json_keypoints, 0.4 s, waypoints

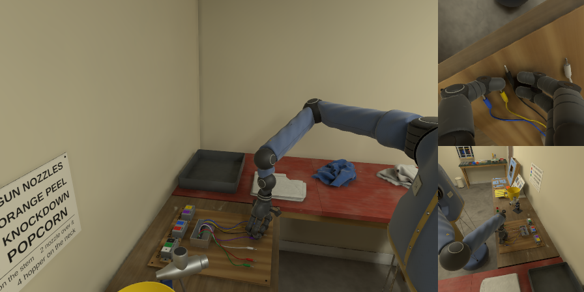R 605 -320 3, 7 2 -100, 46 89 5, 20, tips 0 -22 159, 15 20 160, -15 20 160. Base. Camera 511 789 842, 23 -91 -36, -97 -25 1
{"arm": {"points": [596.5, -322.5, 123.2, 595.6, -337.2, 2.4, 613.6, -302.2, 4.5], "thumb": [0.0, -21.9, 158.5], "index": [15.2, 20.1, 160.0], "middle": [-15.2, 20.2, 160.1]}, "base": [0.0, 0.0, 0.000]}

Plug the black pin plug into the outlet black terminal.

{"arm": {"points": [597.4, -322.0, 123.6, 598.8, -332.3, 3.2, 612.2, -306.4, 4.7], "thumb": [0.0, -16.9, 158.5], "index": [15.2, 15.0, 160.1], "middle": [-15.2, 15.2, 160.1]}}
